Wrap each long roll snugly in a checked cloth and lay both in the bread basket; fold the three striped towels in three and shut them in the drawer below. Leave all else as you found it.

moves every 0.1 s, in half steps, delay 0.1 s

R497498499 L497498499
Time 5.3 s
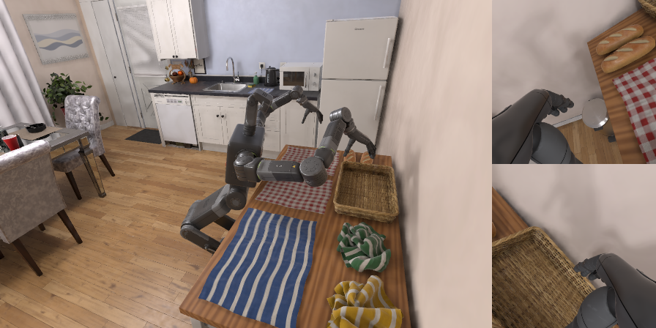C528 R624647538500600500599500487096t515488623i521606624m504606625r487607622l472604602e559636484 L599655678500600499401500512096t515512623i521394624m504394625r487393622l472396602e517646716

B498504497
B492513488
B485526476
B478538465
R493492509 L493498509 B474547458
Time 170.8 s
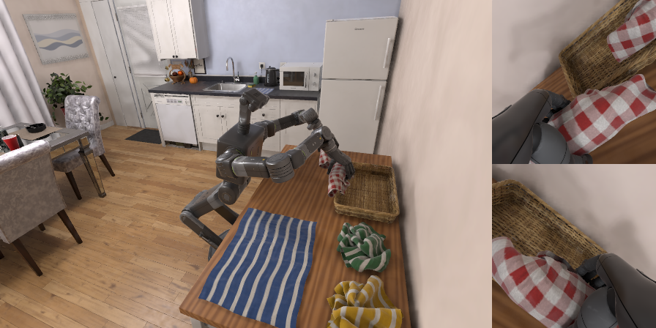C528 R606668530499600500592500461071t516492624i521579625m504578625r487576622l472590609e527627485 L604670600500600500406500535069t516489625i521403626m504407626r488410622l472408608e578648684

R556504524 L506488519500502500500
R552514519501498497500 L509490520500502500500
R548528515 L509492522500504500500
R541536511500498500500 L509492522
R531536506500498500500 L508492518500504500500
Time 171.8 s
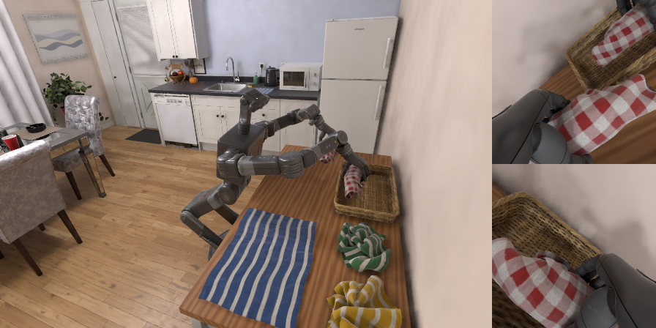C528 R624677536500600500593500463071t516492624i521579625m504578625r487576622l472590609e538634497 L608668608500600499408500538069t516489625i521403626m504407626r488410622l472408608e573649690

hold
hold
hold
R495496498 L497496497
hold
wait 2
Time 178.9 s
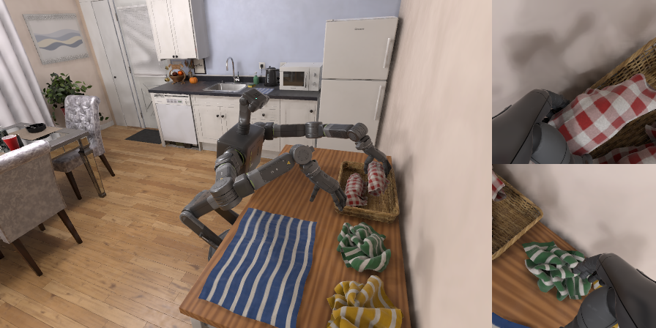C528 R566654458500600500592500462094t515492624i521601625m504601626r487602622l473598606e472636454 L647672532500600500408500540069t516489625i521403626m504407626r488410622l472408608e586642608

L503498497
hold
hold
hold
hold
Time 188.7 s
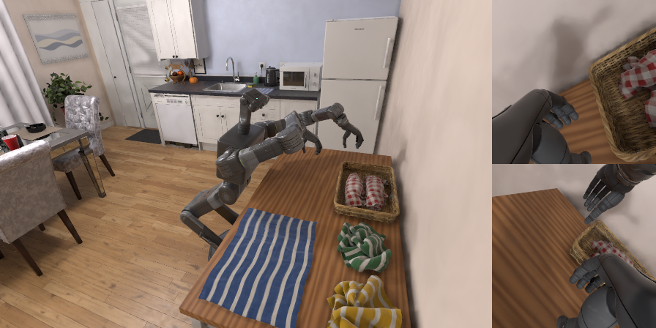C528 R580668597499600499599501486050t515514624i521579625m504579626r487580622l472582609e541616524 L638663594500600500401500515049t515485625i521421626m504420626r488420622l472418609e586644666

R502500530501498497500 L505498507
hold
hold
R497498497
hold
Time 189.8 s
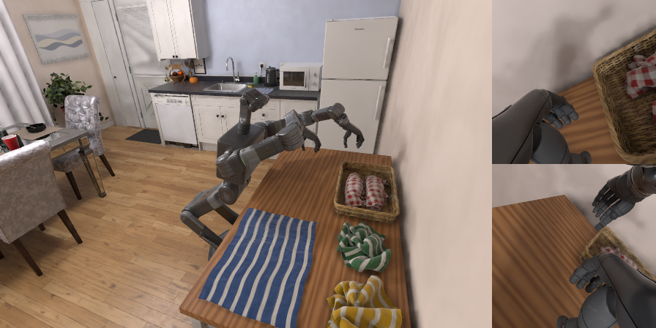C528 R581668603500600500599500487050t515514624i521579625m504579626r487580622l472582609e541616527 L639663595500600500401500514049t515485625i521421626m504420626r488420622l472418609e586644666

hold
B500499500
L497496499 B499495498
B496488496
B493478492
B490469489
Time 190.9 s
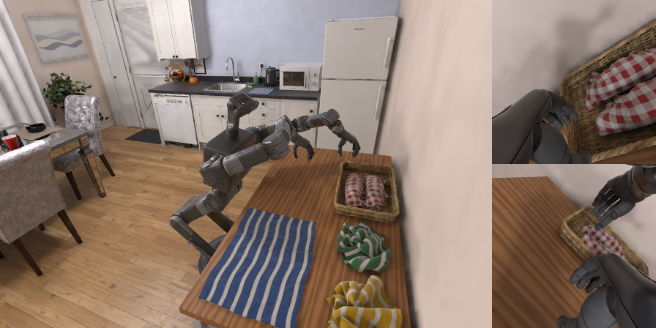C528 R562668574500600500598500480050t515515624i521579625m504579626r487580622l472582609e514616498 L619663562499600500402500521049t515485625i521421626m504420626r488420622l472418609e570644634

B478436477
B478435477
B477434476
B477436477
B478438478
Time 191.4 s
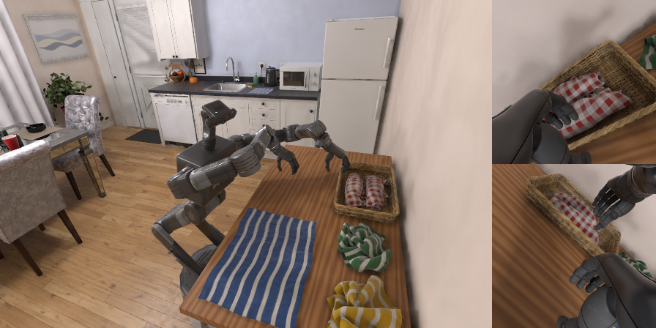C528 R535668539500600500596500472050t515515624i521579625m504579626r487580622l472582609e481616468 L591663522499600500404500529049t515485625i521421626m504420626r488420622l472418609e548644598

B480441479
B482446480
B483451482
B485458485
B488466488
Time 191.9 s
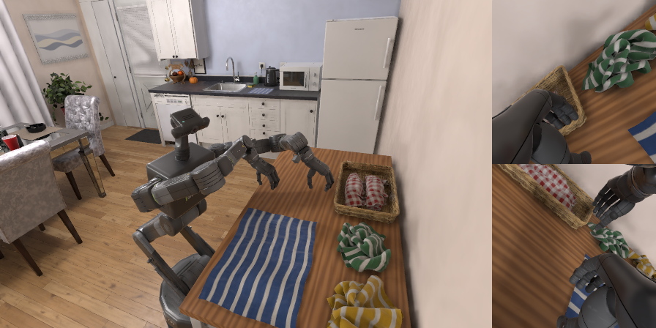C528 R510668512500600500594500465050t515515624i521579625m504579626r487580622l472582609e452617447 L564663491499600500407500536049t515485625i521421626m504420626r488420622l472418609e528644571

B491474490
B495483493
B498492497
hold
hold
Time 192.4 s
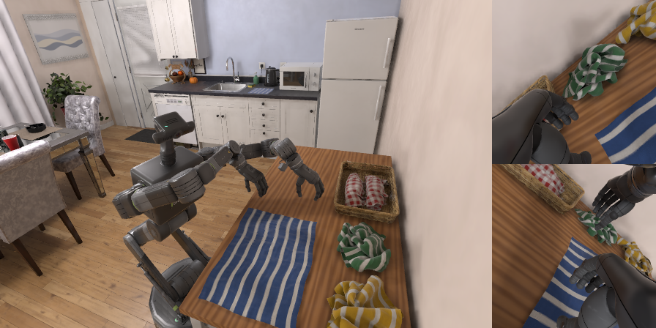C528 R500668502500600500593500462050t515514624i521579625m504579626r487580622l472582609e443617440 L554663480500600500408500538049t515485625i521421626m504420626r488420622l472418609e522644563

hold
hold
hold
hold
hold
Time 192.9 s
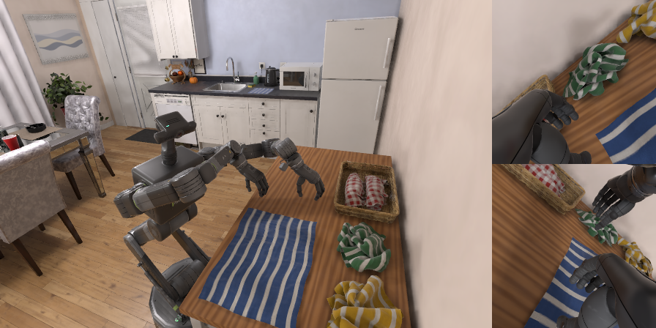C528 R501668503500600500593500462050t515514624i521579625m504579626r487580622l472582609e443616440 L555663481499600500408500538049t515485625i521421626m504420626r488420622l472418609e522644563

hold
hold
hold
R496512500 L496514500
R496528500 L495534498
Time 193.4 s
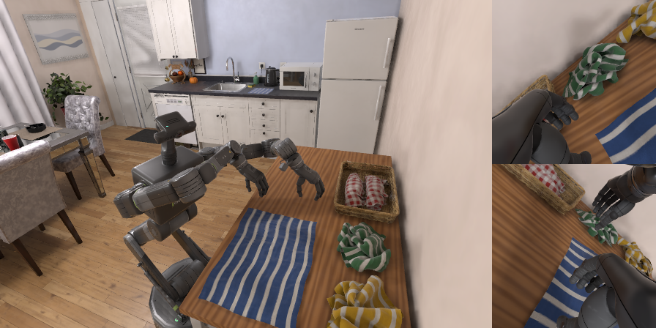C528 R501668503500600500593500462050t515515624i521579625m504579626r487580622l472582609e443617440 L555663481499600500408500538049t515485625i521421626m504420626r488420622l472418609e522645563

R494548501 L495558498499500498500
R494556501 L495568498
R494562502 L495574498
R493560503 L494574496501500497500
R492558501 L494570496
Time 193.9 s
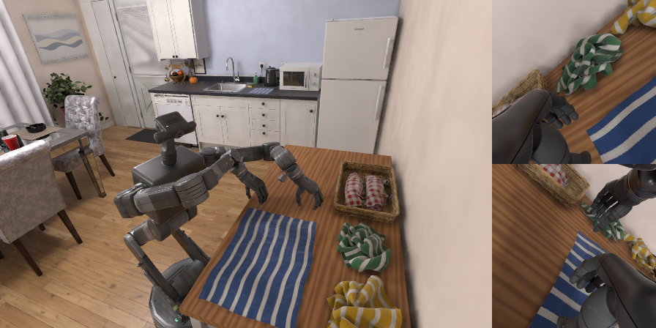C528 R500681503500600500593500462050t515515624i521579625m504579626r487580622l472582609e446624440 L554679480500600499408501538049t515485625i521421626m504420626r488420622l472418609e522653566

R494550501500502500500e516550496 L495560498e498522510
R494542501e516556496 L495548498
R496530500e511546495 L495536498
R496516500 L496520500
hold
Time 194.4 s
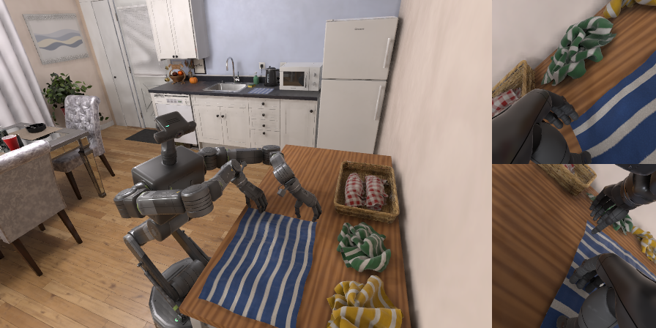C528 R499693504500600500592500462050t515515624i521579625m504579626r487580622l472582609e449634439 L554692480501600500408501538049t515485625i521421626m504420626r488420622l472418609e522657568

hold
L497496499
hold
R499502498 L497502499
R498510496e503520497 L496510502
R497518497e505530496 L494518502
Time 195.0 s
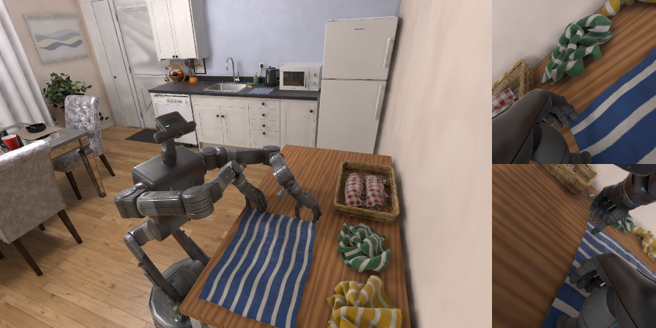C528 R499693503500600500592500462050t515515624i521579625m504579626r487580622l472582609e449635439 L553693480501600500408501538049t515485625i521421626m504420626r488420622l472418609e522658568

R497520497e505534496 L494520502
R497516497e503526497 L494516502
Re502514499
hold
Lt499502500
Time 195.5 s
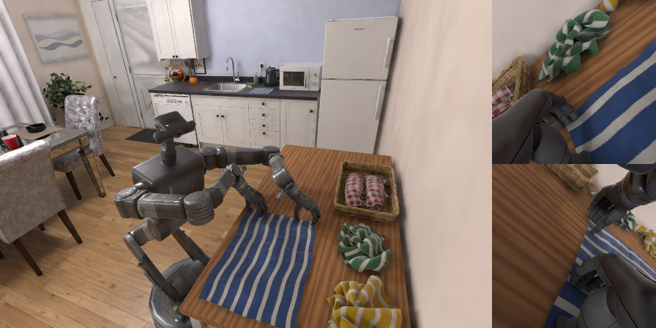C528 R499696503500600500592500462050t515514624i521579625m504579625r487580622l472582609e450639438 L553696481501600500408501538048t515484624i521421626m504420625r488420622l472418609e521659569

Rm499501500
Rt499503500i500497500m499497500r500497500l500498500 L498506501499500498500t499498500i500504500m500503500r500503500l500503500
Rt500505500i500495500m500495500r500495500l500496500 Lt500496500i500506500m500505500r500505500l500505500
R499506498r500495500l500496500 Lm500505500r500506500l500505500
Ri500495500m500495500r500494500l500496500 L498506501t500496500i500507500m500505500r500506499l500505500
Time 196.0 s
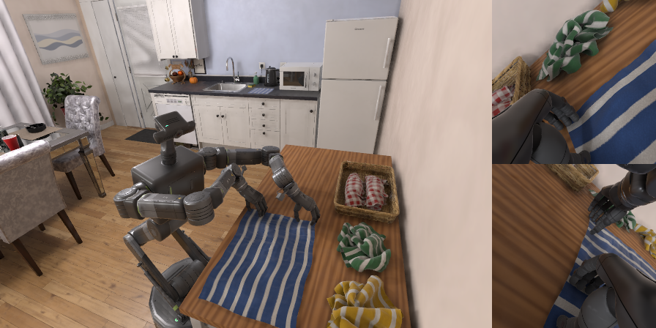C528 R499696503500600500592500462046t515516624i521577625m504576625r487576622l472578609e450639438 L553696480501600499408502538043t515484624i521426626m504425625r488425622l472423609e521659569

R497506499t500505500i500495500m500495500r500494500l500496500 Lt500495500i500506500m500505500r499506499l500505500
Ri500495500m500495500r500494500l500496500 Li500507500m500505500r499505500l500505500
Rt500505500i500495500m500495500r500494500l500495500 Li500507500m500505500r500504500l500505500
Rt500505500i500494500m500495500r500494500l500495500 Lt500494500i500507500m500505500r500505500l500505500
Rt500505500m500495500r500494500l500495500 Li500507500m500505500r500505500l500505500
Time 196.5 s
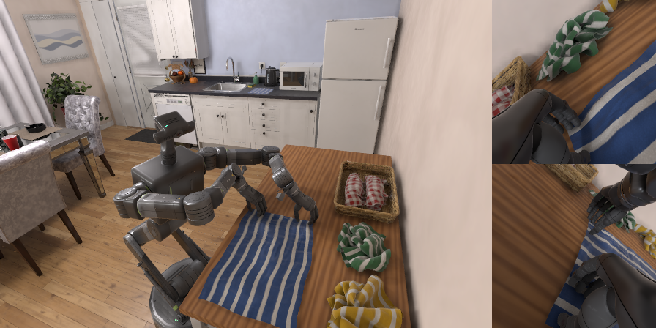C528 R500696503500600500592499461039t515519625i521575626m504570625r487567622l472572609e450639438 L553696480501600499408502538034t515483625i521436626m504432625r487432621l472430609e521659569

Rt500506500i500498500m500495500r500494499l500495500 Lt500498500i500507500m500505500r500505500l501505500
R496508500501500502500t500506500m500495500r500494499l500495500 Li500508500m500505500r500505500l501505500
Rt500506500m500494500r500494500l500495500 Li500508499m500505500r500505500l500505500
Rt500507500m500494500r500495500l500494500 Li500508499m500505500r500505500l500505500
Rt500507499i500498499m500494499r500495500l500494500 Li500508499m500505500r500505500l500505500
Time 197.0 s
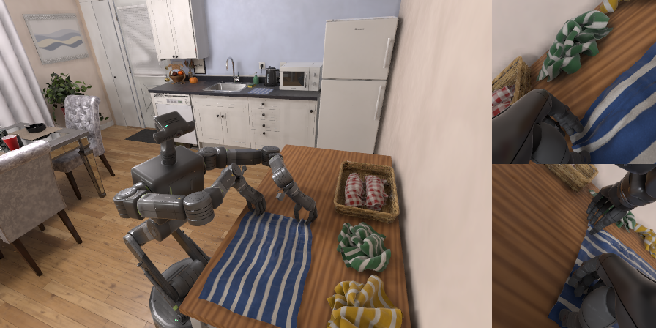C528 R499696503500600500592500461029t515525625i521575626m504562626r487558622l472564609e449640438 L553696480502600499408502538025t514483625i521447626m504440626r487440622l472438609e521659569

Rt500507499m500494499r500495500l500494500 Li500506499m500505500r500505500l500505500
Rt500507500m500495500r500495500l500494500 Li500505499m500505500r500505500l500505500
Rt500505500i500499500m500496500r500495500l500494500 Lm500506500r500505500l500505500
Rt500505500m500496500r500494500l500494500 Lm500506500r500505500l500505500
Rt500507499m500495500l500494500 Lm500506500r500505500l500506500
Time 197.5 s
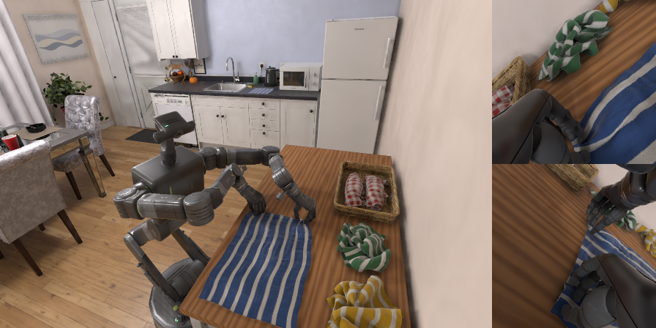C528 R499696503500600500592500461020t515531625i521576625m504555625r487550622l472554610e449640438 L553696480501600499408502538017t515483625i521453624m504449626r487448622l472446609e521659569

Rm500495500l501495500 Lt500492499i500499500m500501499r500505500
Rt500507500m500495500 Lt501485498i500503499m500501499
Rm500495500 Lt501478496i499506497m500502498
Rt501504499i500498500m500499499r500509500l499504500 Lt502476495i499508497m500504498
R497508499t501512496i499493499m500495498r500508500l500508500 Lt502482496i499507497m500505498
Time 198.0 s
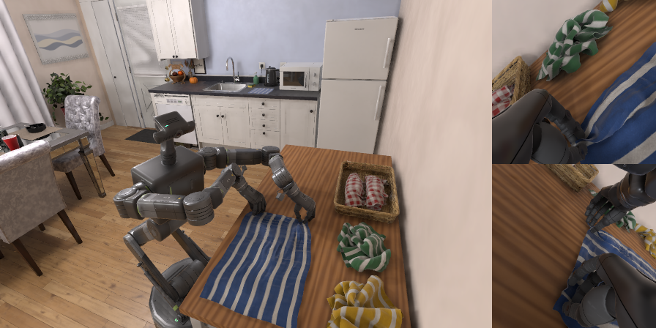C528 R499696503500600500592500461013t514535625i521575626m504551626r487549622l473550610e449640438 L552696481501600499408502538002t515471623i520456623m504452624r487453622l472451609e521659569

Rt502518493i499489498m500493497
Rt502519493i500490498 Lt502483496m501505499
Ri500494499
Lt502482495
Rt500506498m502493497r500499500l500499500 L498504501m500504498
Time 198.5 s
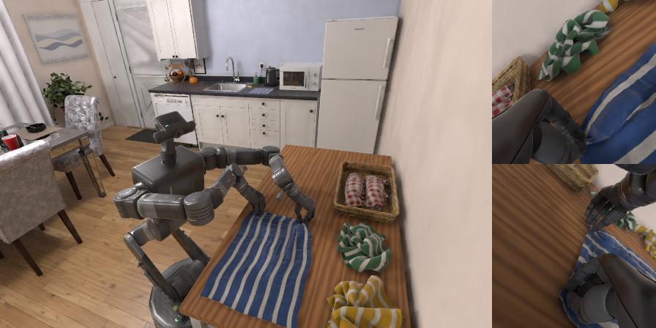C528 R500696503500600500592500462000t516551620i521564624m503550625r487555622l473557610e450640438 L553696481502600499408502538000t515470624i520457623m505454625r487453622l472451609e521659569

R496506500i500499500
hold
Rt500504498
Ri500498500m500493497l500499500 L496504502
R498506501
hold
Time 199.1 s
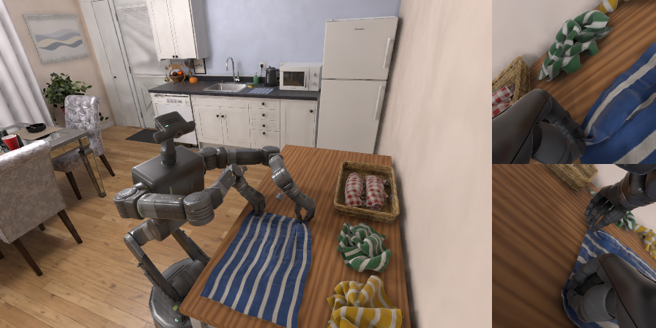C528 R500696502500600500592500461000t517551620i521563624m504549626r487554622l473556610e450640438 L552696481502600499408502538000t515470624i520456623m504454625r487453622l472451609e521659569

Rt500505498r500499500
L496504502
R497506499m501493497
hold
Rt500506498 L496504502
R497506499r500499500l500499500
Ri500498499 L496504502
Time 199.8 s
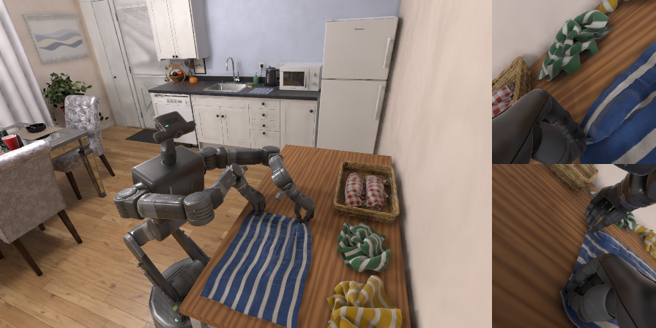C528 R500696502500600500592500461000t516551621i521562624m504548626r487553622l473554610e450640438 L552696481502600499408502538000t515469624i520456623m504455624r487453622l472451609e521659569

Lt501483495
R499506498t500507497 L496504502
hold
L496504502
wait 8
R499500498 L498500501
R499496498 L497494499
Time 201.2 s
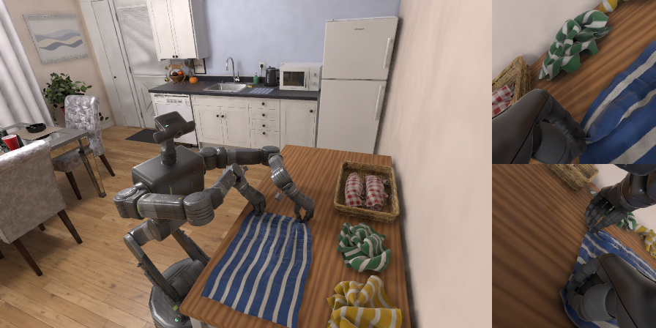C528 R500696502500600500592500461000t516551621i521562624m504548626r487552622l473554610e450640438 L552696481502600499408502538000t515468624i520455624m504455624r487453622l472451609e521659569

R497488497 L497486497
R494480496 L494478496
R494474496 L494474496
R494474496 L494474496
R497476497 L497476497
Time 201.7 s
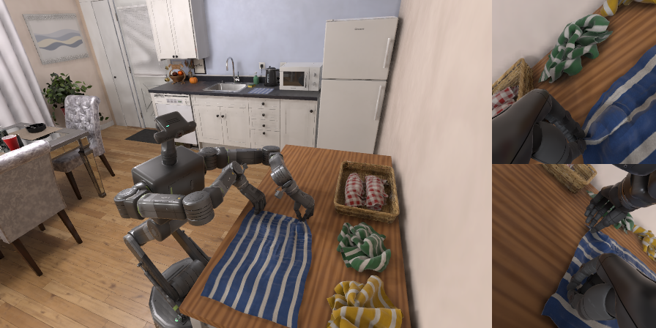C528 R500692501500600500592500461000t517553620i521563624m504544624r487552622l473554610e449638437 L551692480502600499408502538000t515468624i520455624m504455624r487453622l472451609e522658568

R497480497 L497480497
R498484496m500501499 L497484497
R497488497 L497486497
R497492497t500501500i500499500m500502500
Rt499492503i500503501m500503501
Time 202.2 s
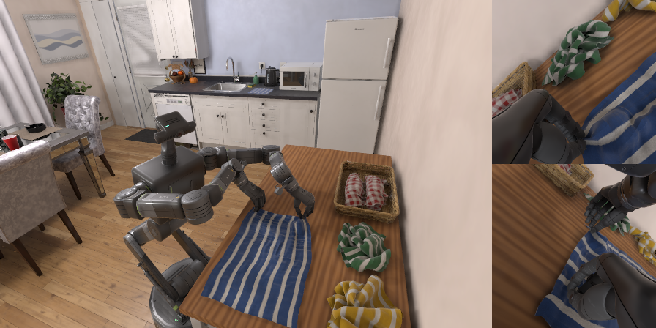C528 R500689501500600500592500461000t517554620i521564624m504546624r487552622l473554610e448636436 L551689480502600499408502538000t515468624i520455624m504455624r487453622l472451609e522656567

Rt498489504i500502501m500504501r500498500l500499500
Rt498491504i500498501m500504501
hold
Rt499485502i500496501m500509501r500511500l498510500
R498500501t499481501i500503500m500514501r500517500l499514500
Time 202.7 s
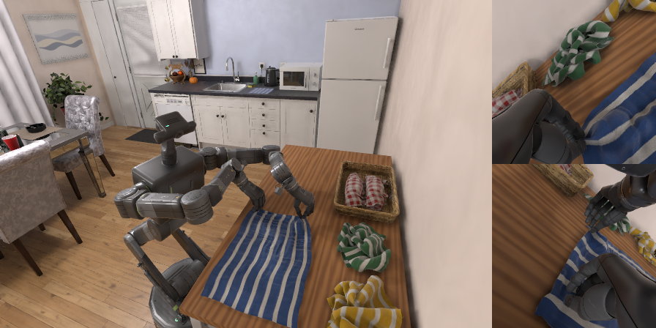C528 R500689501500600500592500461000t516543624i521563626m504551625r487553622l472555610e448636436 L551689480502600499408502538000t515468624i520455624m504455624r487453622l472451609e522656567

R498502501t499478500i500510500m500518500r500521500l500518500
R498502501t499480500i500515500m500518500r500519500l500516500
R498502501t500481500i500517500m500518500r501512500l500519500
R500502500t500485500i500515500m500518501r501514500l501514500
R500502500m500513500r500510500
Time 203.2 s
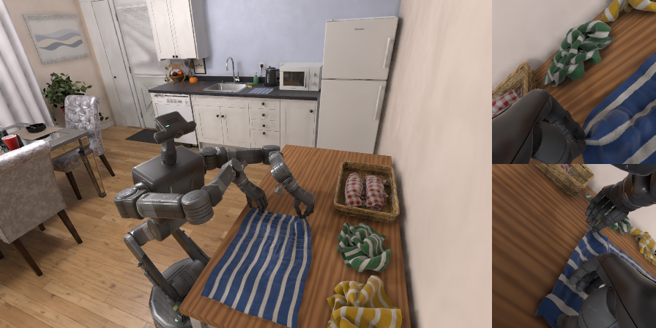C528 R500690501500600500592500461054t515512625i521582626m504580626r488580622l471584610e448637436 L551689480502600499408502538000t515468624i520455624m504455624r487453622l472451609e522656567

R498502501l501504499
R498502501l500503499
R497502499t500499500
R497502499499500498500
R498502501
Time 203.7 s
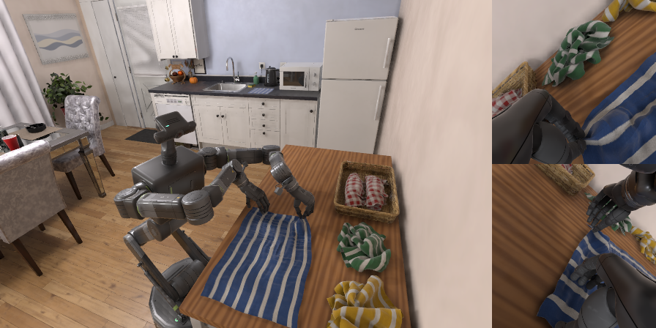C528 R501691501500600500592500461064t515507625i521587626m504587625r487587622l472589609e449637436 L551689480502600499408502538000t515468624i520455624m504455624r487453622l472451609e522656567

R500502500
R500502500
R500502500
R498502501
R498502501
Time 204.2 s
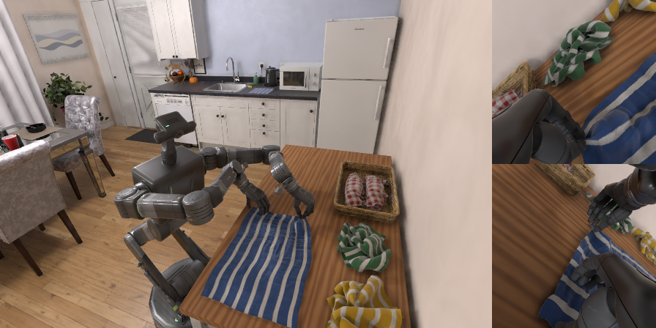C528 R501692501500600500592500461065t515507625i521587626m504587625r487587622l472589609e449638437 L551689480502600499408502538000t515468624i520455624m504455624r487453622l472451609e522656567

R498502501
R498502501
R498502501
hold
R497500499
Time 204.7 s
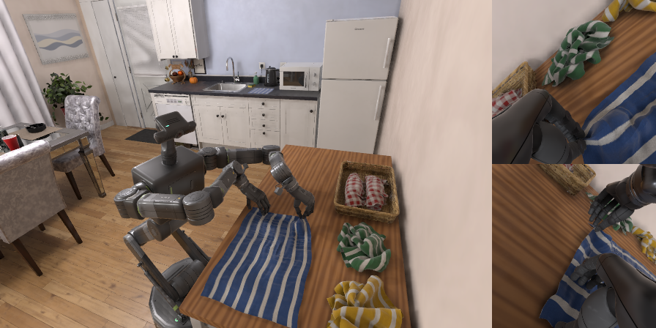C528 R501693502500600500592500461065t515507625i521587626m504587625r487587622l472589609e449638437 L551689480502600499408502538000t515468624i520455624m504455624r487453622l472451609e522656567

R497498499
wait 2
R510500493
R521502489
R518502490
hold
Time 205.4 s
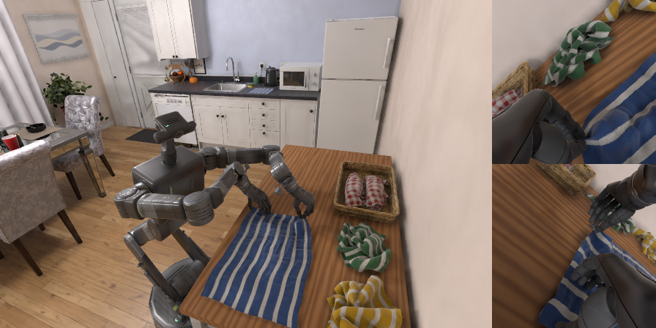C528 R504693500500600500592500461065t515507625i521587626m504587625r487587622l472589609e449639437 L551689480502600499408502538000t515468624i520455624m504455624r487453622l472451609e522656567

hold
hold
hold
R497506499
R497514499
R498518501
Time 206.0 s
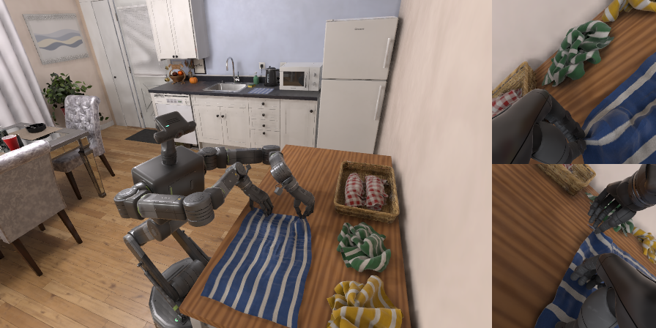C528 R504694500500600500592500461065t515507625i521587626m504587625r487587622l472589609e449640437 L551689480502600499408502538000t515468624i520455624m504455624r487453622l472451609e522656567

R500516500
R500510500
R497508499
Rt501501500
hold
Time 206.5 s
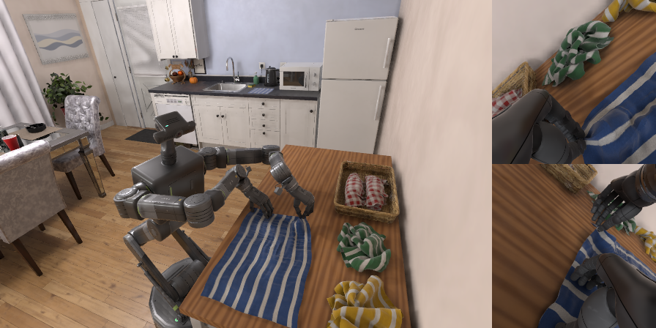C528 R505696500501600500592499462065t514506624i521586626m504586625r487587622l472589609e449641437 L551689480502600499408502538000t515468624i520455624m504455624r487453622l472451609e522656567

hold
Rt501505500i500496500m500495500r500495500l500494500
hold
Rr500495500l500494500
Rt501506500i500496500m500495500r500495500l500494500
Ri500496500m500495500r500495500l500494500
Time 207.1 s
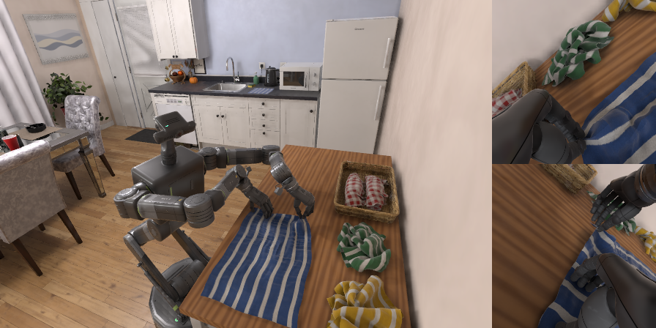C528 R505696500501600500592499461061t514507624i521584626m504582625r487581622l472581609e449641437 L551689480502600499408502538000t515468624i520455624m504455624r487453622l472451609e522656567

Ri500496500r500495500l500494500
Rt500506500i500495500m500495500r500495500l500494500
Rm500495500r500494500l500494500
Rt500506500i500495500r500494500l500494500
Rt501506500i500495500m500495500r500494500l500495500
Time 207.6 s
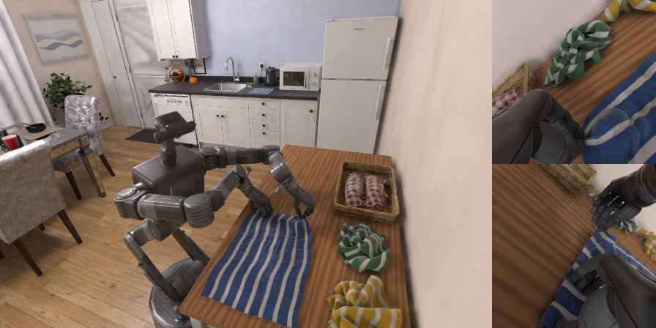C528 R505696500501600500592499461053t514511624i521581626m504577625r487572622l472571609e449641437 L551689480502600499408502538000t515468624i520455624m504455624r487453622l472451609e522656567

Rt501506500m500495500r500494500l500495500
Rt501506500i500495500m500495500r500494500l500495500
Rt500506500i500495500m500495500r500494500l500495500
Rt500506500i500495500m500495500r500494500l500495500
Rt500506500i500494500m500495500r500494499l500495500
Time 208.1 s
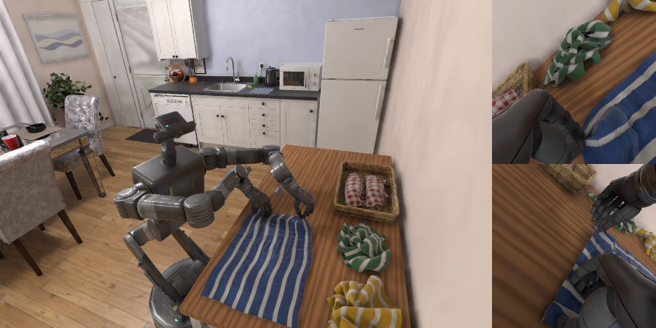C528 R505696500501600500592499461045t515516624i521578626m504574626r487563622l472563609e449641437 L551689480502600499408502538000t515468624i520455624m504455624r487453622l472451609e522656567

Rt500506500m500494500r500494499l500495500
Rt501506500i500494499r500494500l500495500
Rt501506500i500493499m500497499r500495500l500495500
Rt501506500m500499499r500494500l501495500
Rt500506500i500496500r500494499l501495500
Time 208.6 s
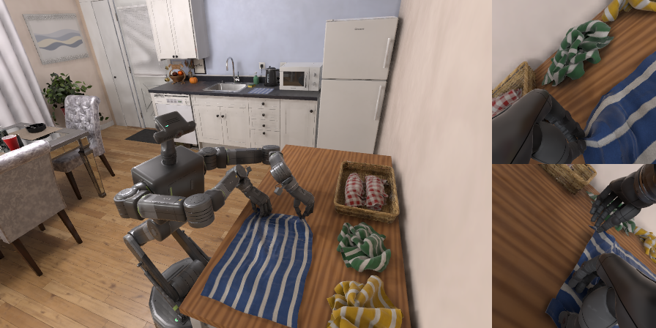C528 R505696500501600500592499462035t515521624i521571625m504572625r487555622l472556609e449641437 L551689480502600499408502538000t515468624i520455624m504455624r487453622l472451609e522656567

Rt500506500i500496500r500494500l500495500
Rt500506500m500499500r500494500l500495500
Rt501507500i500495500m500500501
Rt501507500
Rt501508500i500494500
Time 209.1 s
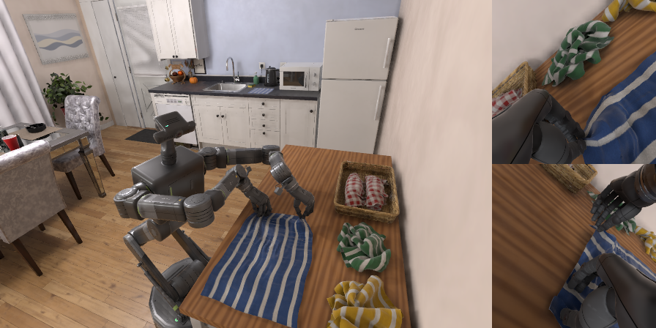C528 R505696500501600500592499461029t514527625i521569626m504572626r487548622l472549609e449641437 L551689480502600499408502538000t515468624i520455624m504455624r487453622l472451609e522656567

Rt501508500i500493500
Rt500508499i500497499m500500499
Rt500508499
Rt500507499
Ri500498500
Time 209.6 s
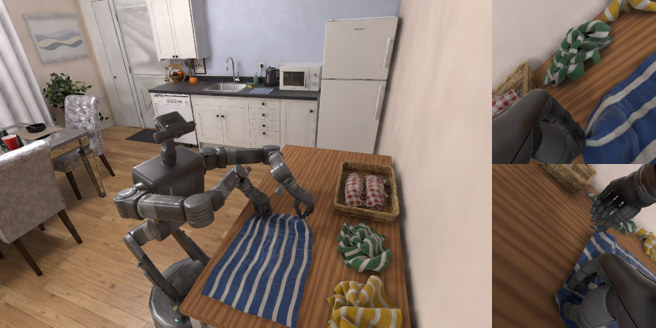C528 R505696500501600500592499461020t514535624i521569626m504572625r487547622l472549609e449641437 L551689480502600499408502538000t515468624i520455624m504455624r487453622l472451609e522656567

Rt501505500i500499500
Rt501505500
Rt501505500
Rt500506500
Rt500506499
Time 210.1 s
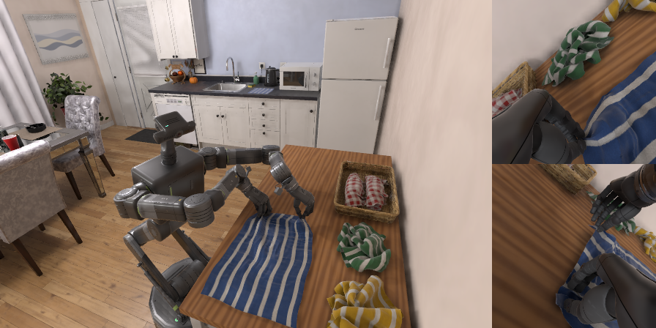C528 R505696500501600500592499461015t515541625i521569626m504572625r487547622l472549609e449641437 L551689480502600499408502538000t515468624i520455624m504455624r487453622l472451609e522656567

Rt500506499
Rt501504499i500497499r500507500l499504501
Rt501506498i500494499m500498500r500517500l500517500
Rt502512495i500491498m500497499l500517500
Rt502515493i500489497m500496499
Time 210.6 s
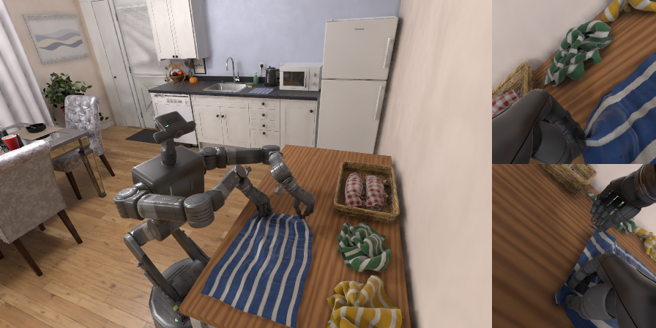C528 R505696500501600500592499461006t515548623i521568625m504571625r487561622l472562610e449641437 L551689480502600499408502538000t515468624i520455624m504456624r487453622l472451609e522656567

hold
Rt502508496
Ri500491498
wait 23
R494498501
R494486501 L497496499
R495472498 L497494499
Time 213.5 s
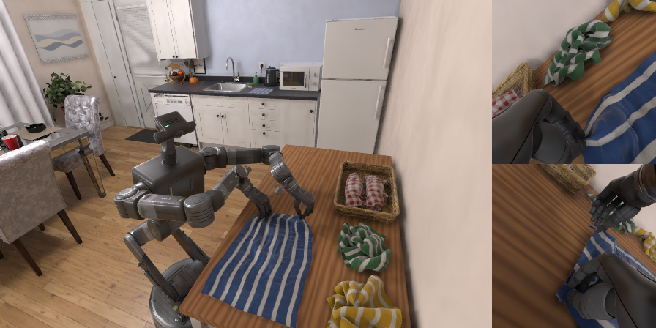C528 R505696500501600500592499461002t515552621i521567625m504571625r487563621l472567609e449641437 L551689480502600499408502538000t515468624i520455624m504456624r487453622l472451609e522656567

R496462495 L497490497
R494460492 L498488496
R493460490 L498488494
R495462487 L497484493
R495462487 L493480490
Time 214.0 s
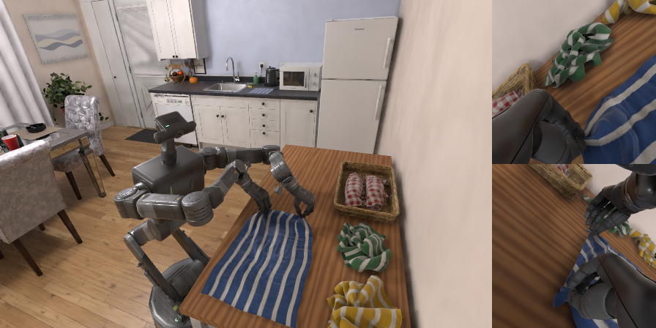C528 R504688498500600500592500461001t515552621i521566625m504570625r487564622l472567609e448637435 L551687479502600499408502538000t515468624i520455624m504455624r487453622l472451609e522655566

R490464482e488472488 L491474484
R489464479e483458486 L489470479
R489468479e482462484 L490466476
R489472479 L491466478
R490478482 L491472480
